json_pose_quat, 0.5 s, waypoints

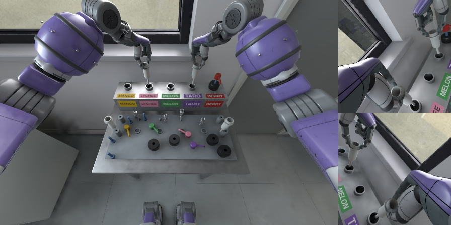R 622 -119 249, 2 1 -100, 87 49 2, 13, tips 15 27 124, 15 65 125, 7 45 63, -10 43 56. L 622 104 250, 1 -1 -100, -86 50 -2, 13, tips 16 -27 124, 15 -65 125, 6 -45 63, -10 -43 55. Base. Head 0 55. Camera 157 0 546, 57 0 -82, 0 -100 0
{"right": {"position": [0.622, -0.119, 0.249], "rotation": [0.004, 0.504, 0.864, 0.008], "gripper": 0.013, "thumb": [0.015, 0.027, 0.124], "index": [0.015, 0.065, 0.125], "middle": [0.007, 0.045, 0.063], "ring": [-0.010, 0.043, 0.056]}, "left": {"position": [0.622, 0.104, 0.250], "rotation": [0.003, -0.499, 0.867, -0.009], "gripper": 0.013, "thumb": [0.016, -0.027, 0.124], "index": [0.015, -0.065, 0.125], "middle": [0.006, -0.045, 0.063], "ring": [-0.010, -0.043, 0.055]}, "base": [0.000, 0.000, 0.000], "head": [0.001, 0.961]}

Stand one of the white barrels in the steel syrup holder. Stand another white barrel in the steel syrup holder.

{"right": {"position": [0.619, -0.119, 0.192], "rotation": [0.001, 0.500, 0.866, 0.006], "gripper": 0.000, "thumb": [0.016, 0.041, 0.121], "index": [0.017, 0.052, 0.122]}, "left": {"position": [0.621, 0.105, 0.193], "rotation": [0.009, -0.499, 0.867, -0.007], "gripper": 0.000, "thumb": [0.017, -0.040, 0.121], "index": [0.017, -0.052, 0.122], "ring": [-0.010, -0.043, 0.056]}, "head": [-0.001, 0.960]}
